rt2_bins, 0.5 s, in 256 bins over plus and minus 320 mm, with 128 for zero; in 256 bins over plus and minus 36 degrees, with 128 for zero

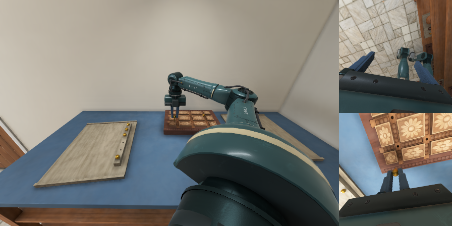R 369 -583 119, 0 0 -100, -84 -54 0, 17. L 300 280 148, 1 1 -100, 0 -100 -1, 110. Base. Head -57 30. Camera 78 -76 472, 47 -73 -50, -84 -54 0

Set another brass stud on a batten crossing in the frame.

0 104 91 123 128 128 128 234 128 128 128 128 128 128 0 128 128 128 128 128
